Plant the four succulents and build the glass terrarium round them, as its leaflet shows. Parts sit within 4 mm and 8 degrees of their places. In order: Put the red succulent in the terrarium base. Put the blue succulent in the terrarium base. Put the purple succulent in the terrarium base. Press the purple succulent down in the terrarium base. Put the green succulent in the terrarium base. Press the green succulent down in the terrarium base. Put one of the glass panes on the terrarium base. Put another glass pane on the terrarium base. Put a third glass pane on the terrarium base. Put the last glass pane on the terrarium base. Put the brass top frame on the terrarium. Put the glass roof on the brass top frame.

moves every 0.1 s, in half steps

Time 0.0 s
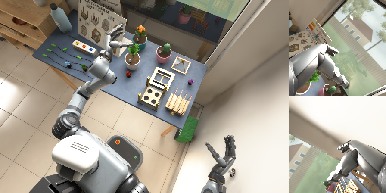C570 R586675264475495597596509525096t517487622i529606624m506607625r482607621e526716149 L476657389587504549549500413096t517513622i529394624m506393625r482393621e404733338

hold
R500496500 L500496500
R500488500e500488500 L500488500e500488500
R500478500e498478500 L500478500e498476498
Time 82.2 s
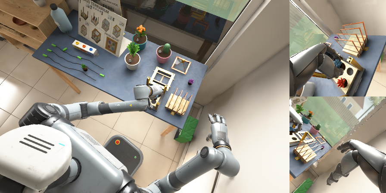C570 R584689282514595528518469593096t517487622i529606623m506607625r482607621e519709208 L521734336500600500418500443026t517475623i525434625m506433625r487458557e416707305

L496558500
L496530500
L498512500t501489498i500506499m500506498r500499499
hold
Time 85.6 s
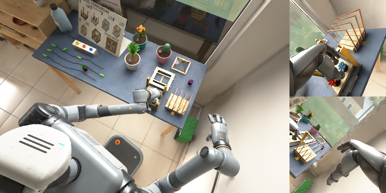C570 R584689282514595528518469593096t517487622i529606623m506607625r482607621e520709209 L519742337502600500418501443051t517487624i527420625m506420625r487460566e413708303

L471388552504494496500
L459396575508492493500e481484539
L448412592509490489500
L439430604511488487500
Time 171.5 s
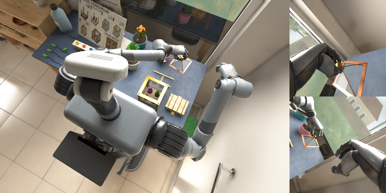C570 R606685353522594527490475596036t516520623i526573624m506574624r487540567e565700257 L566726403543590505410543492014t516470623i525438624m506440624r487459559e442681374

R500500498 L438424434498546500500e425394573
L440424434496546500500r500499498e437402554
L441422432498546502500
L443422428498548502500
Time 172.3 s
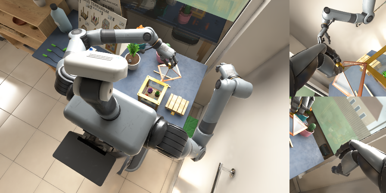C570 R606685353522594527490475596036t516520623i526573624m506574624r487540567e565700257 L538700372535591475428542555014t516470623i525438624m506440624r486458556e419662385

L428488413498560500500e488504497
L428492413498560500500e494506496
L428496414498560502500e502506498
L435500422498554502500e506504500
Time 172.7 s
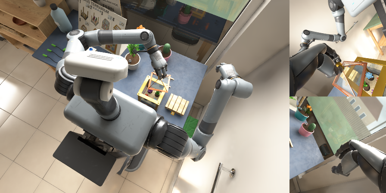C570 R606686353522594526490475596036t516520623i526573624m506574624r487540567e565700257 L522699353521591464457542580014t516470623i525438624m506440624r486458556e417662385

L450508439498542502500
L467514460498528500500
L485510479498516500500
hold
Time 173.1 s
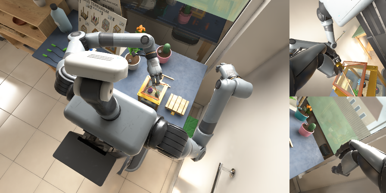C570 R606686353522594526490475596036t516520623i526573624m506574624r487540567e565700257 L516701346514590460472543586014t516470623i525438624m506440624r486458556e418664384

hold
hold
hold
L500506500504500504500
L502514500508500505500t503472489m500511495r500499500
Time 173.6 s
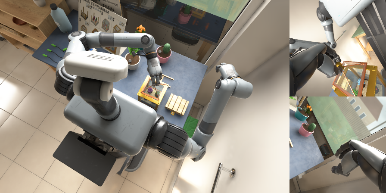C570 R606685353522594526490475596036t516520623i526573624m506574624r487540567e565700257 L516702346513591461472541587014t516470623i525438624m506440624r486458556e418664384

L502518498508500503500
L502518498506500502500
L500518500
L498516500
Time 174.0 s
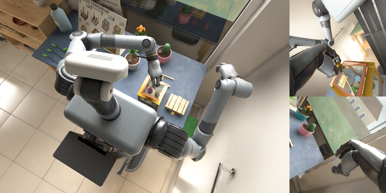C570 R606686353522594526490475596036t516520623i526573624m506574624r487540567e565700257 L516706346511593465471537588014t516470623i525439624m506440624r486457556e419664384

L498512500
L500510500
L500508500
L500506500
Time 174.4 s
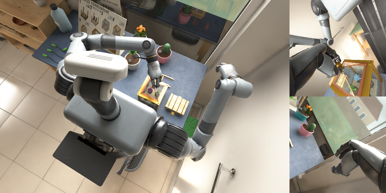C570 R606686353522594526490475596036t516520623i526573624m506574624r487540567e565700257 L516708346512593465471537588014t516470623i525438624m506440624r486457556e419665384

L500504500
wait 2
Lt502486496i500506498m500506498
L500500500t500501500i500501500m500501500
Li500499500m500499500
Lt500501500i500499500m500499500
Lt500501500i500498500m500498500
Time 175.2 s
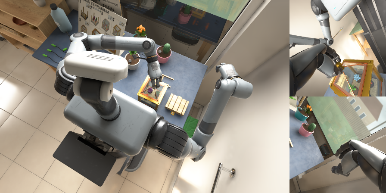C570 R606686353522594526490475596036t516520623i526573624m506574624r487540567e565700257 L516709346512593465471537588019t516472623i525436624m506437625r486457556e419666384

Lt500502500i500497500m500497500
Lt500508500i501491500m500490500r500502504
Lt500510500i501490500m500488500r500503506
Lt501507500i501493500m500491500r500502507
L500490498m500497500r500501506
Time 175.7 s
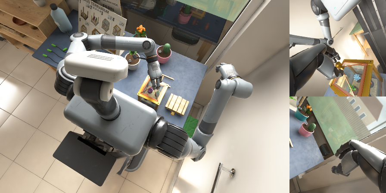C570 R606686353522594527490475596036t516520623i526573624m506574624r487540567e565700257 L516709346512593465471537588038t516481623i526426625m506426625r487460562e419666384

L498470500r500500504
L494448502r500500503e495472510
L482436507t500499500
L461438515
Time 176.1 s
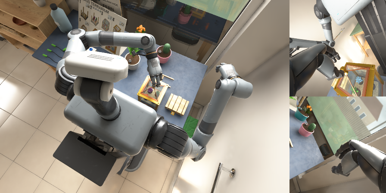C570 R606686353522594526490475596036t516520623i526573624m506574624r487540567e565700257 L514699346511593465471537588039t517481623i526426625m506426625r487460566e417661385

L431452525
L410468534
L400476539e412464478
L398478539e414458472
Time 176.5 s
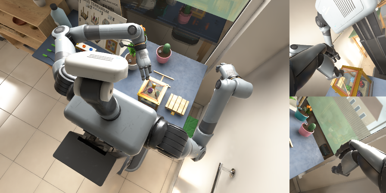C570 R606685353522594527490475596036t516520623i526573624m506574624r487540567e565700257 L497691353512593466471536588038t517480623i526426625m506426625r487460566e401654382

L402480536e420456467
L414482532e434458468
L435486524
L459492517
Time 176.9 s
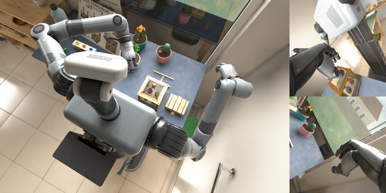C570 R606686353522594527490475596036t516520623i526573624m506574624r487540567e565700257 L479687360512593466471536588038t517480623i526426625m506426625r487460566e386645376

L480498507
hold
L500500500
hold
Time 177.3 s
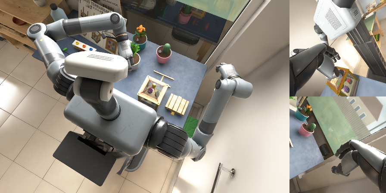C570 R606686353522594526490475596036t516520623i526573624m506574624r487540567e565700257 L477687361511593465471537588038t517480623i526426625m506426625r487460566e385644375

hold
hold
hold
hold
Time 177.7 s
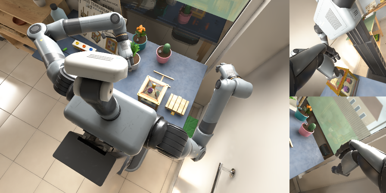C570 R606685353522594526490475596036t516520623i526573624m506574624r487540567e565700257 L476687361511593465471537588038t517480623i526426625m506426625r487460566e385644375

hold
hold
hold
hold
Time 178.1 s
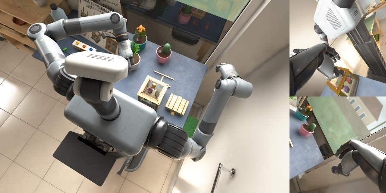C570 R606686353522594526490475596036t516520623i526573624m506574624r487540567e565700257 L477687361511593465471537588038t517480623i526426625m506426625r487460566e385644375

done
